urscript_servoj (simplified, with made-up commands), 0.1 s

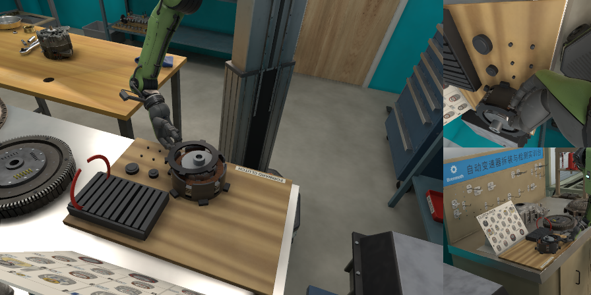R joints -40 30 35 65 -154, 83 -457 88, 99 11 11, 11 0 -99, 18, tips 15 30 125, 23 63 125, 6 63 125, -10 40 66. Torso joints 927. Base. Camera 654 -703 617, -61 44 -66, 53 84 7
servoj([-0.6902, 0.5237, 0.6181, 1.1326, -2.6884])
rq_move(208)
set_thumb([0.015, 0.030, 0.125])
set_index([0.023, 0.063, 0.125])
set_middle([0.006, 0.063, 0.125])
set_ring([-0.010, 0.040, 0.066])
set_torso([0.927])
set_base([0.000, 0.000, 0.0000])

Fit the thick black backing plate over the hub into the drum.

servoj([-0.7410, 0.5502, 0.6235, 1.1872, -2.6897])
set_index([0.024, 0.063, 0.125])
set_middle([0.006, 0.064, 0.125])
set_base([0.000, 0.000, 0.0005])
